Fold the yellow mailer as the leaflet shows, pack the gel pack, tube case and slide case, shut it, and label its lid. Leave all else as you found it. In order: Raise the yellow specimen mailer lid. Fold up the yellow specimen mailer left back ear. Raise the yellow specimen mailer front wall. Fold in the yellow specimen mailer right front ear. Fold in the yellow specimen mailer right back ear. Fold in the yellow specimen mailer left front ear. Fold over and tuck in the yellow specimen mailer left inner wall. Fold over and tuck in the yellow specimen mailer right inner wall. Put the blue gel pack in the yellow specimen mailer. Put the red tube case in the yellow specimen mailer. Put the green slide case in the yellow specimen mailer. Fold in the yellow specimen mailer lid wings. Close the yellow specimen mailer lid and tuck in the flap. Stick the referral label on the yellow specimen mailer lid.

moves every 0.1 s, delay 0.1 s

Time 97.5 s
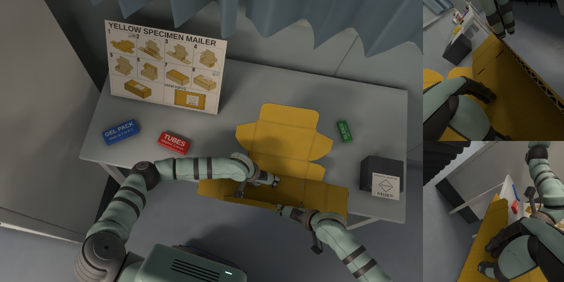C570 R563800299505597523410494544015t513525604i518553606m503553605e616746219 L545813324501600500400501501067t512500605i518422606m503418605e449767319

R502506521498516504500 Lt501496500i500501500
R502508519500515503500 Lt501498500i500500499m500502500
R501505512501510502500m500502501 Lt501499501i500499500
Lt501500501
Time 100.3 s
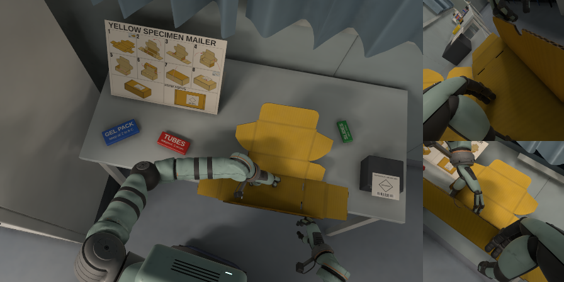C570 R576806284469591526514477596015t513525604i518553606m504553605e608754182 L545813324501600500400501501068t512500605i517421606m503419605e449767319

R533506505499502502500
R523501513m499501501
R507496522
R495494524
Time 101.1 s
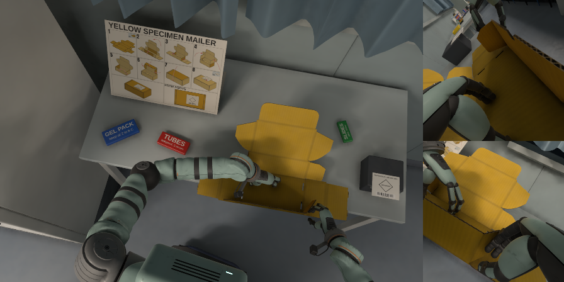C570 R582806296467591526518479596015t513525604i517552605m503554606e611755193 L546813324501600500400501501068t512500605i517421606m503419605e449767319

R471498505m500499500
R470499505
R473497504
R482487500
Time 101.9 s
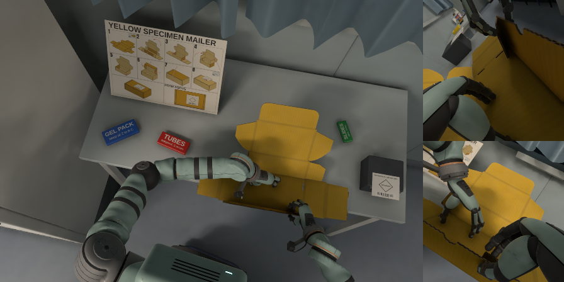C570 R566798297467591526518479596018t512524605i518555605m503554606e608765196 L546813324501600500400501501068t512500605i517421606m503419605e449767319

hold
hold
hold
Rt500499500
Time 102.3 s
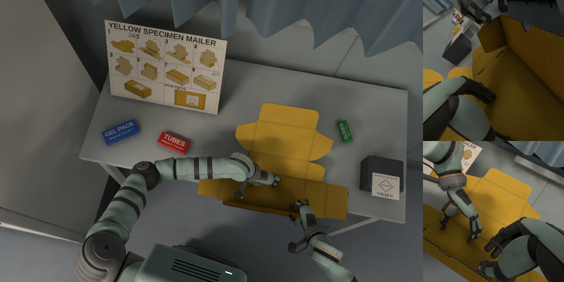C570 R565794296467591526518479596015t513526605i518553606m503553606e609762196 L546813324501600500400501501068t512500605i517421606m503419605e449767319

R499498500
hold
hold
hold
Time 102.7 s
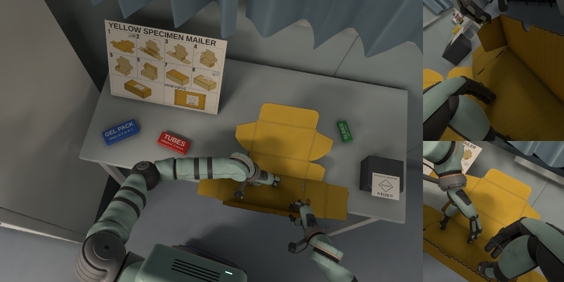C570 R565794296467591526518479596016t513525605i518553606m503553606e609762196 L546813324501600500400501501068t512500605i517421606m503419605e449767319

R513490510498499502500t500499500i500502500m500501500
R528482519494499504500t500498500i500503500m500502500
R538487524489499508500
R543497526485498512500t500498500m500502500e511473529
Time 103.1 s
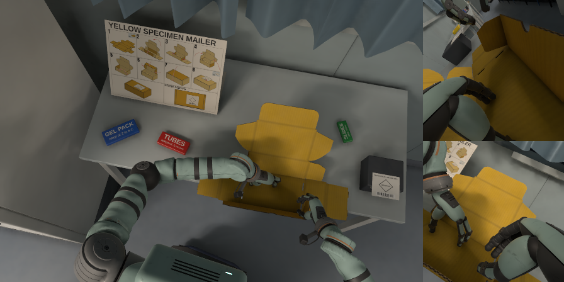C570 R576789303461590517517489598019t513523605i518555605m503555606e615750203 L546813324501600500400501501068t512500605i517421606m503419605e449767319

R545501526483498513500i500501500m500502500e504490535
R544502526483498513500t500498500i500502500m500502500
R541504526484498513500t500498500m500502500
R537507526485498512500
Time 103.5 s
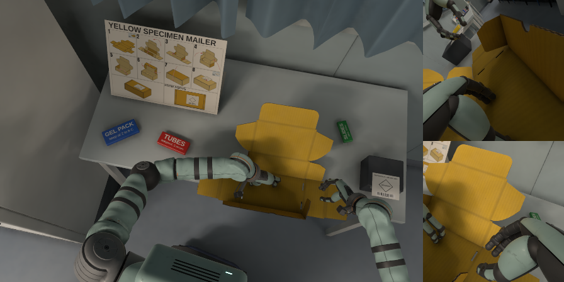C570 R595791313442582493513517598023t513522605i518557606m503557606e615749220 L546813324501600500400501501068t512500605i517421606m503419605e449767319

R530515526489498509500t500498500i500502500m500502500
R522523527492499505500t500498500
R513530526495500502500t500498500i500502500m500502500
R505533525t500498500
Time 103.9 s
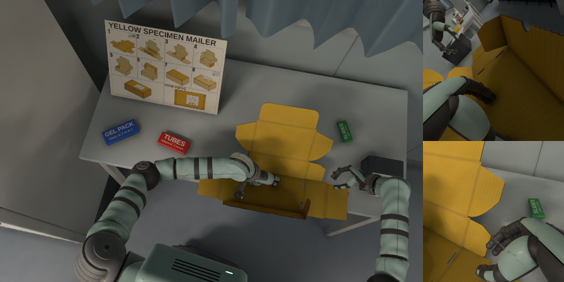C570 R606800325434573482507531595027t512520604i518559606m503559606e607753243 L546813324501600500400501501068t512500605i517421606m503419605e449767319

R495528519m500502500
R486520512500501499500
R479511504
R475504499
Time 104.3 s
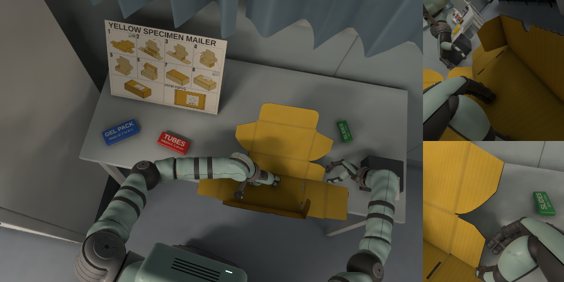C570 R602809331434573482508531595029t512519604i518560606m503561606e602756251 L546813324501600500400501501068t512500605i517420606m504419605e449767319

R482501498
hold
R498499500
hold
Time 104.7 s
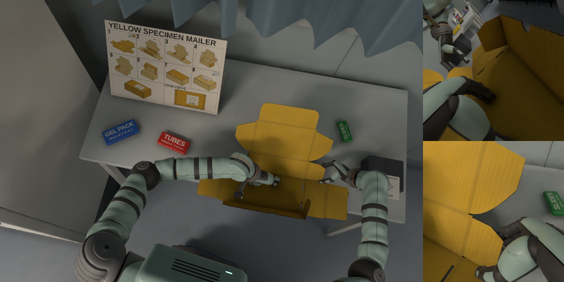C570 R597809330435573482508531595029t512519604i518560606m503561606e603758247 L546813324501600500400501501068t512500605i517420606m503419605e449767319

R499498498
R497496489502500499500
R495493478504500498500
R491493473507500498500
R486493475510499497500t500501500m500499500
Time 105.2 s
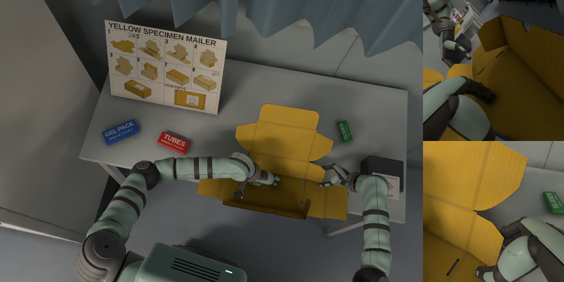C570 R595808324436576486509526596030t512519604i518562606m503561606e608759234 L546813324501600500400501501068t512500605i517420606m504419605e449767319

R481494481511499497500t501505499i499495499m500497499
R478495488513499497500t501511498i499491498m501496498
R475496494514499497500t502518495i499486497m501493498
R473497498513500497500t502523492i500482495m501492498
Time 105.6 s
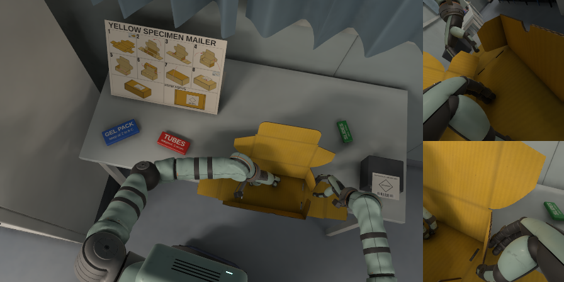C570 R589806318440580498509510599024t513523604i517560605m503559605e610761223 L546813324501600500400501501068t512500605i517420606m503419605e449767319

R473500504512500497500i500487496m500493498
R474503510511500497500t499487504i501508503m499503502e493513501
R478506516508500497500
R483507518505500498500t499484505i500509503m500505502
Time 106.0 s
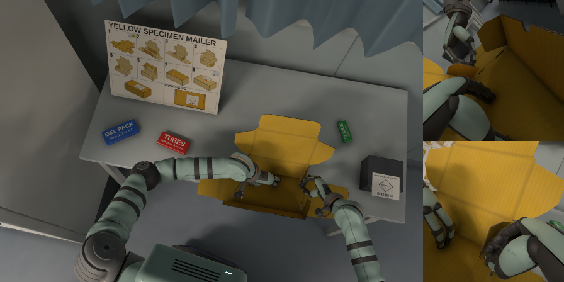C570 R578806320445582513509491599000t514538599i517548603m504552603e608766219 L546813324501600500400501501068t512500605i517420606m503419605e449767319

R490505512502500499500
Rm500502500
R499499501
R499499500
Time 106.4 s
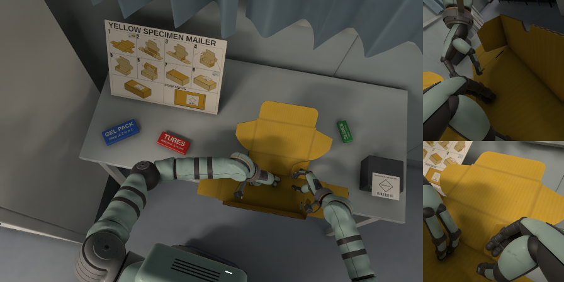C570 R573809325447583516509486599021t513522604i517557606m503556605e605769223 L546813324501600500400501501068t512500605i517420606m503419605e449767319

hold
hold
R499490495t500499500m500502501
R498481489t500498500i500502500m500504501
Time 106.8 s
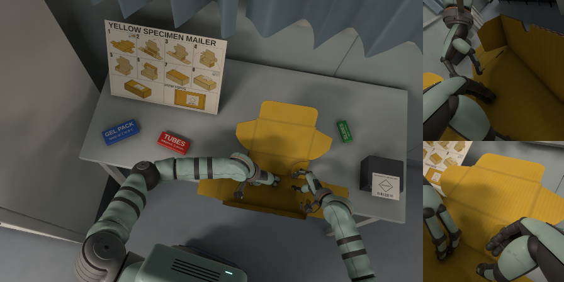C570 R573809325447583516509486599022t513522604i517557606m503557605e605769223 L546813324501600500400501501068t512500605i517420606m503419605e449767319

R496479487500500499500t500495500i500505500m501507501
R495480487499499497500t500498500i500502500m500502500
R495482488497499495500t500494500i500506499m500505499
R495485488496498493500t500498500i500502499m500500499
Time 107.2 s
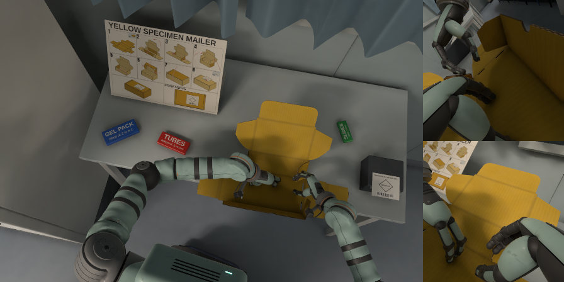C570 R572800319449585515508487599029t513519604i517560606m504562606e610762218 L546813324501600500400501501068t512500605i517420606m503419605e449767319

R493487488495497490500t500494500i500506500m500505500
R492489488494497488500t500498500i500502500m500501500
R492490488493497488500t500494500i500506500m500506500
R492490488493497487500t500498500i500502500m500501500
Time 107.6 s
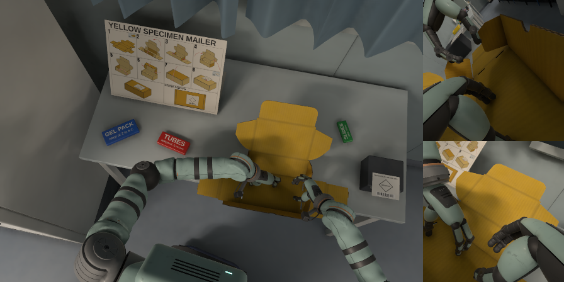C570 R570796314461592508504493600037t513515604i517564605m503565605e612757218 L546813324501600500400501501068t512500605i517420606m503419605e449767319

R492490488493497486500t500493500i500506500m500506500
R493491488493497487500t500498500i500502500m500501500
R493491488493498487500t500493500i500506500m500506500
R492491488493498487500t500498500i500501500m500502500
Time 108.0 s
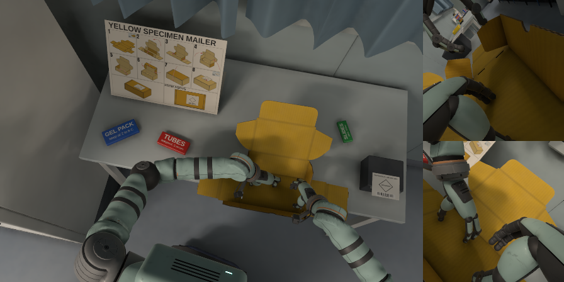C570 R568792308480598497499503600046t513510605i517569605m503569605e614751222 L546813324501600500400501501068t512500605i517420606m503419605e449767319

R491494488494497489500t500493500i500506500m500507500
R490499489495497491500t500498500i500502500m500502500
R488505490496498493500t500493500i500507500m500506500
R488511491t500498500i500502500m500502500
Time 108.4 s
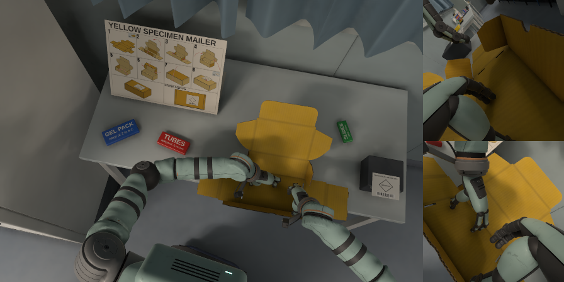C570 R564791302499599488497512599056t512505605i518574605m503574605e614747229 L546813324501600500400501501068t512500605i517420606m503419605e449767319

R489514493499500499500t500493500i500506500m500506500
R490516495t500497500i500502500m500503500
R493516498t500494500i500506500m500506500
R497515500t500497500i500503500m500503500
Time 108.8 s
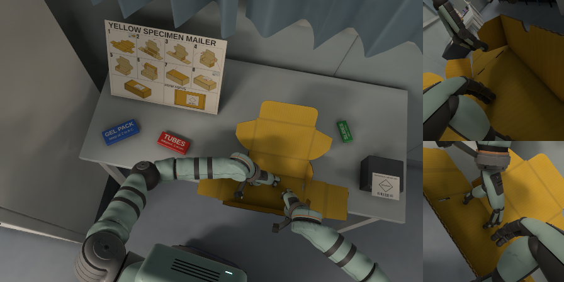C570 R560798299500599486497514599067t512499605i518579605m503579605e612752229 L546813324501600500400501501068t512500605i517420606m503419605e449767319

R499514501t500494500i500506500m500506500
R500513502t500497500i500503500m500503500
R500507504t501495499i500505499m500506500
R500500506i500502499
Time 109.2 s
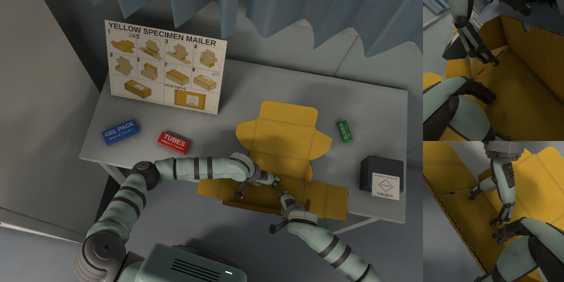C570 R560804300500599486497514599079t512493604i518585605m503584605e611756229 L546813324501600500400501501068t512500605i517420606m503419605e449767319

R500496508t500496499i500504499m500505500
R501496510
R502495515
R502496517
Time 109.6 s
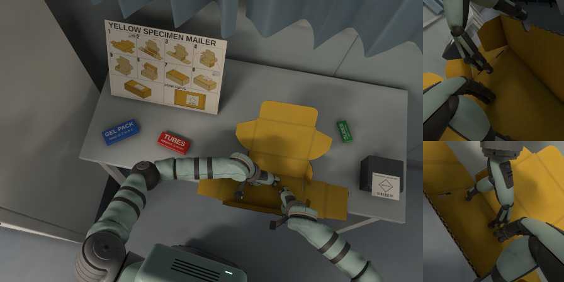C570 R560803303500599486497514599080t513490603i518589604m503589606e611756231 L546813324501600500400501501068t512500605i517420606m503419605e449767319

R501506509
R499516497
R498522491t500504501
R498521491t500504501
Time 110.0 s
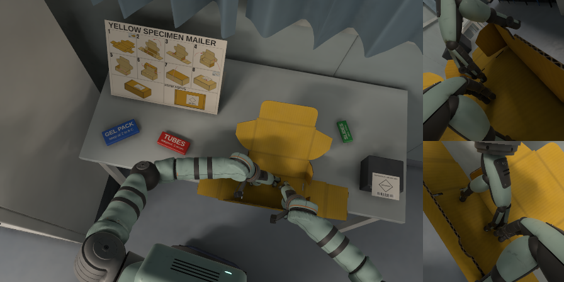C570 R561806306500599486497514599080t513487602i518589604m503590606e609757233 L545813324501600500400501501068t512500605i517420606m503419605e450767319

R498516494
R499511498t500503501
hold
R499507499
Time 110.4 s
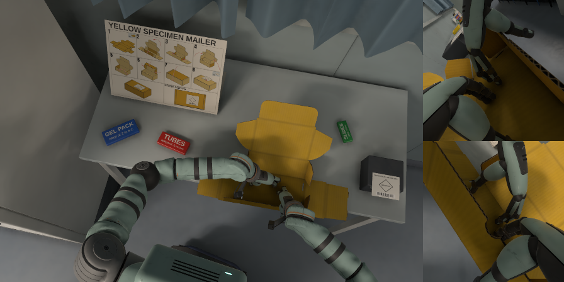C570 R560812304500599488497512599080t513490603i518589604m503590605e609761230 L545813324501600501400501501068t512500605i517420606m503419605e450767319

hold
R500506499m501500501
Rm502500501 L498503500t501498500i500503500m500503501
Rt500499499 L496488501t501492500i500507500m500505500
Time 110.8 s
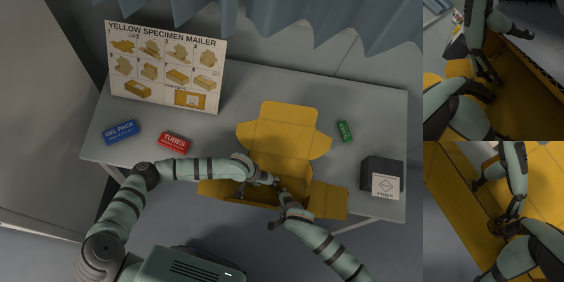C570 R560812304501599489497511599080t513491604i518589604m503590604e608761229 L545813324501600501400501501068t512500605i517420606m503419605e450767319

Rm502500502 L493471501t502484500i500512500m501508500
Rt500499499 L491461499499498499500t502474498i500517499m501510499
Rt500498499 L490462497499496499500t501477497i500516499m500510500
Rt500497498 L487468494498491498500t499509500i500495500m500501501
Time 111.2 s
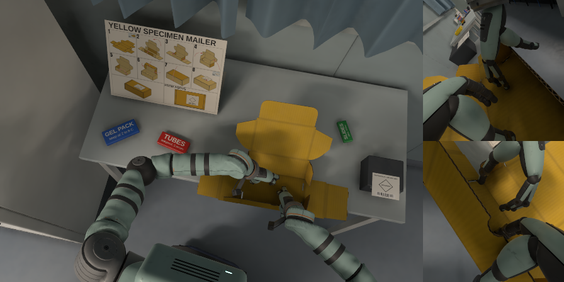C570 R560812304501599489497511599080t513490602i518589604m503589605e609761229 L542802324501600500400501499037t514481604i517435605m504428605e445761324

Rt499496498 L484475490496486497500t499513501i500494501m500502501
L480482486495482496500t499516501i500491500m500499500
L477487483495479496500t500504500i500499500m500503500
L475490481494476496500m500502500
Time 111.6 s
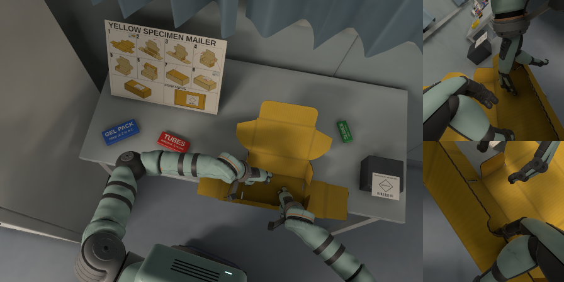C570 R560812304501599489498511599080t513486601i518589604m503589605e609761229 L536792319506600496402505480046t513489605i517431606m504430605e438761325

L475491481494475495500t500497500i500502500m500503500
L475492481494475495500t500495500m500501500
Rm502501502 L475492480494475495500t501488498i500506499m500503499
L476494480494475495500t500497500i500504500m500504500
